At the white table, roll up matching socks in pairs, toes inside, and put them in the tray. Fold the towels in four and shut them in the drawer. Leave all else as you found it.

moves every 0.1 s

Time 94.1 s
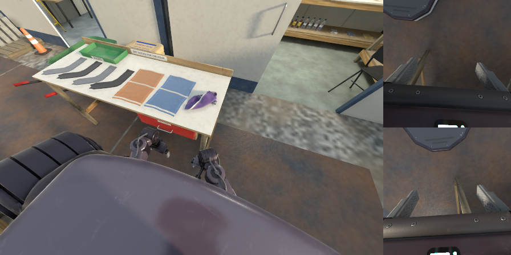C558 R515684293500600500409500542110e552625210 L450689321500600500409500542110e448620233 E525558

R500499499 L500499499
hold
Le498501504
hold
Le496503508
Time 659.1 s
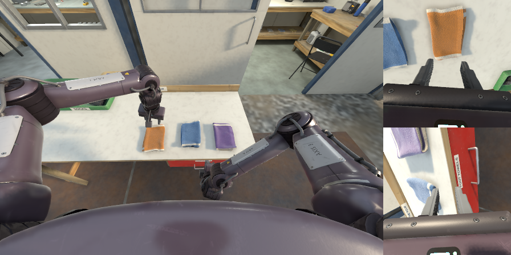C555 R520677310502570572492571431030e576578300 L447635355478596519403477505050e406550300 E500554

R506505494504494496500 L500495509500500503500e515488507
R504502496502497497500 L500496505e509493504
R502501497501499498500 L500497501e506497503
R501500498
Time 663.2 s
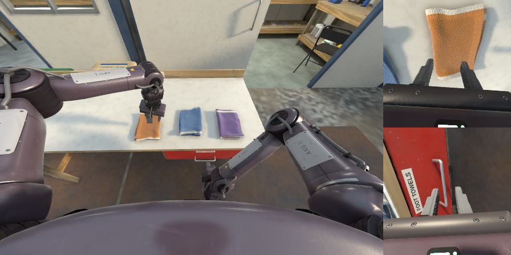C555 R521680309500568574500574432030e570577303 L447634358475595519404474505050e410546302 E500554

R500507510494500500500
R500509513492500500500
R501509514492500500500
R500509513493500500500
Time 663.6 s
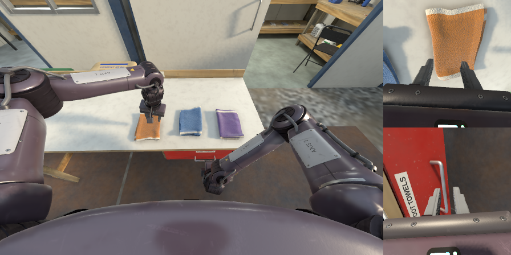C555 R521683314500575566500566425023e573574303 L447634358475595519404474505050e410546302 E500554

R500509510
R500508508498500500500
R500507507
R500506507e500502500
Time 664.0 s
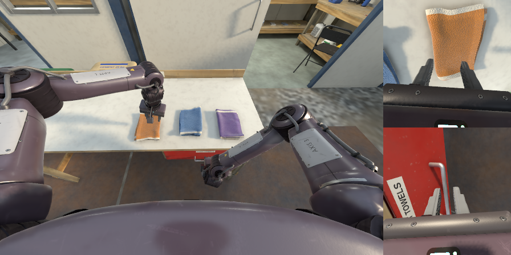C555 R521687319500578563500563422023e572574303 L447634358475595519404474505050e410546302 E500554

R500506505e502505498
R500506505e502505498
R500505504e502504498
R501503503e503503498
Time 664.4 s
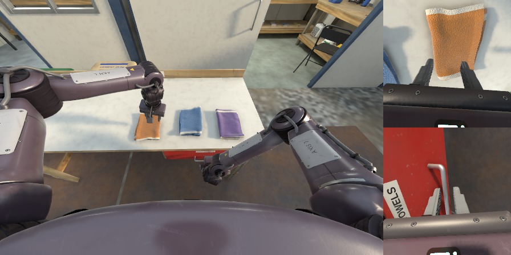C555 R521690321500578563500563422023e573576302 L447634358475595519404474505050e410546302 E500554

R500501501e502502499
Re501501500
hold
hold
R500499500500500500477
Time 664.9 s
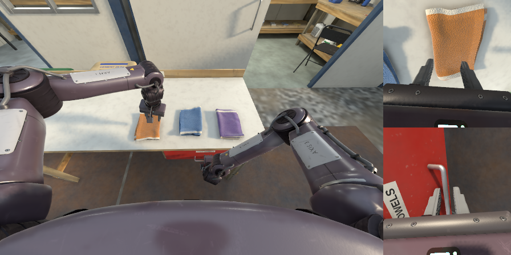C555 R521690322500578563500563422023e574576302 L447634358475595519404474505050e410546302 E500554

R501499501e504501498
Re504502498
R501500500
hold
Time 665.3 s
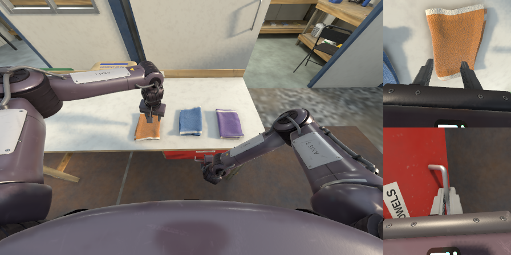C555 R521690322500578563500563422008e575577301 L447634358475595519404474505050e410546302 E500554

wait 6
R500500500
hold
hold
hold
R500500498
R500500496
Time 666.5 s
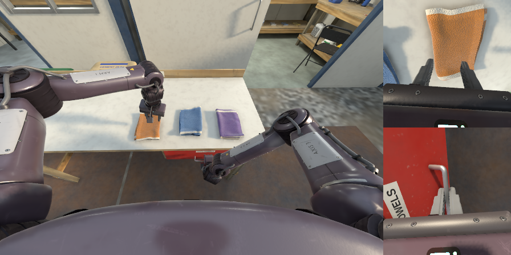C555 R521690322500578563501563422008e575577301 L447634358475595519404474505050e410546302 E500554

R500500492
R500500487
R500500481
R500500477
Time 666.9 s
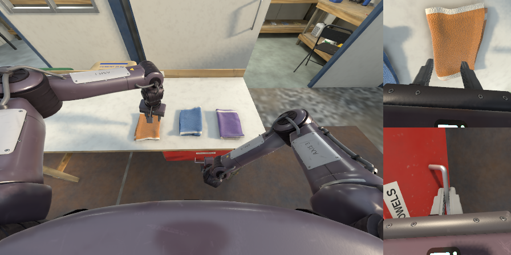C555 R521690319500577563501563423008e575577300 L447634358475595519404474505050e410546301 E500554

R500500476
R500500477
R499500477
R499500477
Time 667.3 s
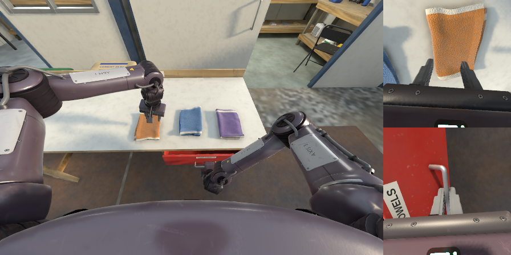C555 R521690312500577564501564423008e575579300 L447634358475595519404474505050e410545301 E500554

R499500476
R499500477
R499500477
R499500477
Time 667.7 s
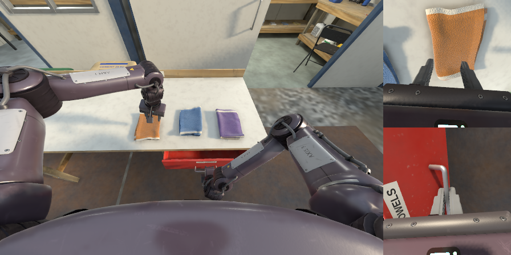C555 R521690305500577564501564423008e574581299 L447634358475595519404474505050e410546301 E500554

R499500476
R499500476
R499500477
R498500477
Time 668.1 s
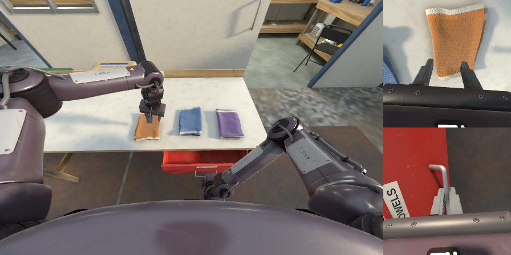C555 R521690300500577564501564423008e573583298 L447634358475595519404474505050e410546301 E500554

R498500477
R498500476
R498500476
R498500476
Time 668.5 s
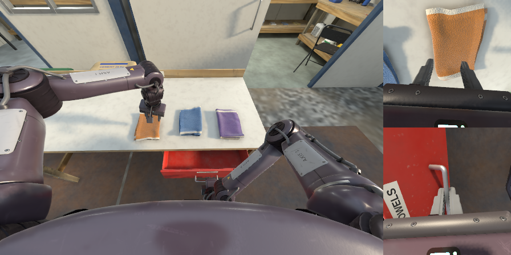C555 R521690292501577564501564423008e572585297 L447634358475595519404474505050e410546302 E500554

R498500477
R498500477
R498501477
R497501477
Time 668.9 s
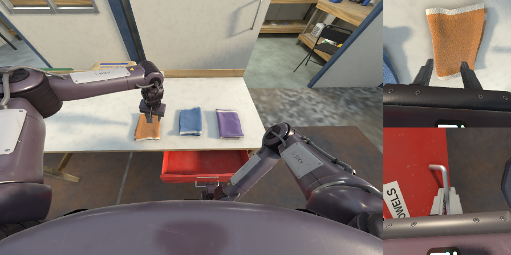C555 R522690286501577564501564423008e570588296 L447634358475595519404474505050e410546302 E500554

R497501477
R497501479
R497501481
R497501484
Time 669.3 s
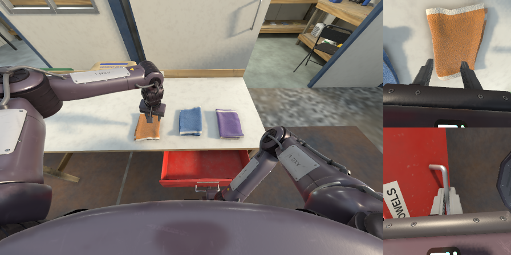C555 R522690280501577564501564423008e569591295 L447634358475595519404474505050e410546302 E500554

R497501487
R497501489
hold
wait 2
R497501491
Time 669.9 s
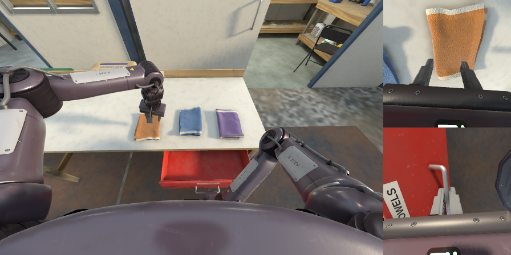C555 R522690279501577564501564423008e568591295 L447634358475595519404474505050e410546302 E500554

R497501490
R497501489
R497501487
R497501486
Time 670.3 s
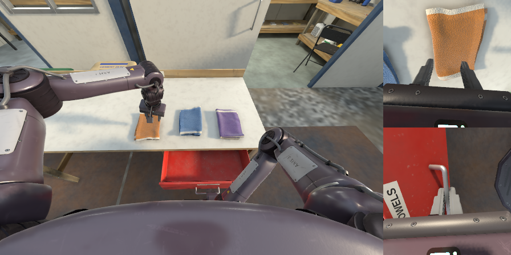C555 R522690278501577564501564423008e568592295 L447634358475595519404474505050e410546302 E500554

R497501486
R497500487
R497500487
R497500487
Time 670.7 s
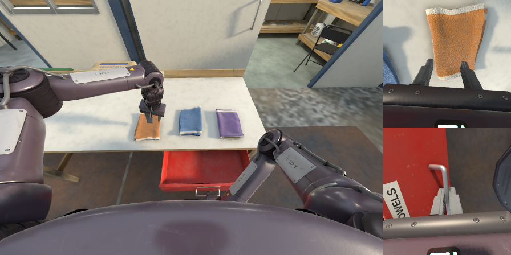C555 R522690275501577564501564423008e567593294 L447634358475595519404474505050e410546302 E500554

R497500486
R497500486
R496500486
R497500487
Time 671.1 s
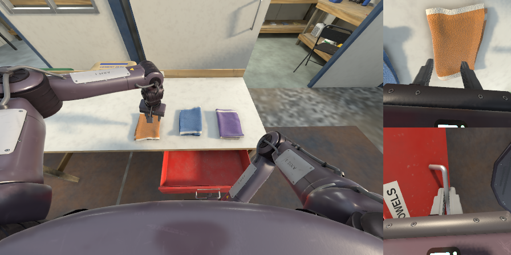C555 R522690272501577564501564423008e567595293 L447634358475595519404474505050e410546302 E500554

R497500487498499502500
R497500487
R497500487
R497500487
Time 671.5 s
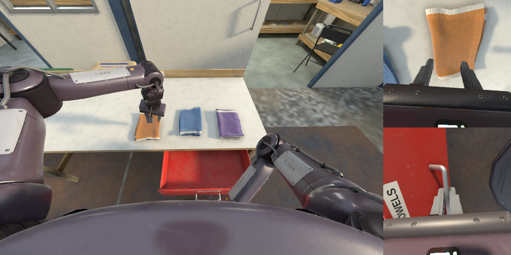C555 R522690270500577564501564423008e567596292 L447634358475595519404474505050e410546302 E500554

R497500486
R497500486
R497500487
R497500487
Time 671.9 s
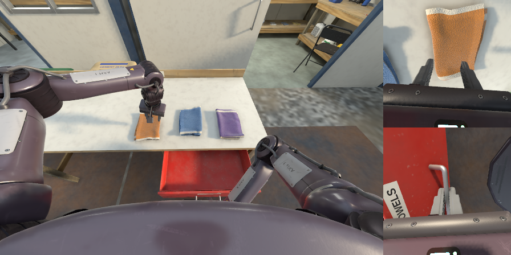C555 R522690268500577564501564423008e566598291 L447634358475595519404474505050e410546302 E500554

R497500487
R497500487
R497500487
R497500487
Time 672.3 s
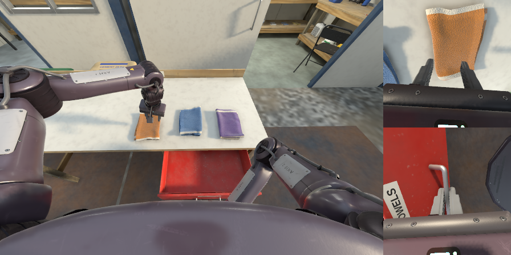C555 R522690265500577564501564423008e565599290 L447634358475595519404474505050e410546302 E500554

R497500487
R497499487
R497499487
R497499487
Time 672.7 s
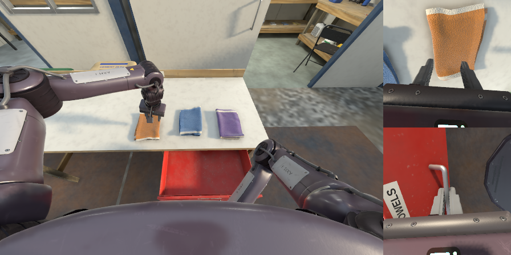C555 R522690263500577563501563423008e565601289 L447634358475595519404474505050e410546302 E500554

R497499487
R497499487
R497499487
R497499487
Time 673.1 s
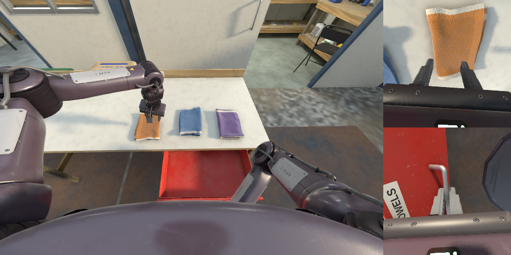C555 R522690260500577563501563423008e565602287 L447634358475595519404474505050e410546302 E500554

R497499487
R497499487
R497499487
R497499487
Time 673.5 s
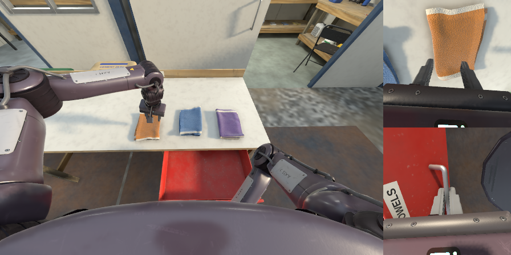C555 R522690258500577563501563423008e564603286 L447634358475595519404474505050e410546302 E500554

R497499487
R497499487
R497499487
R497499486
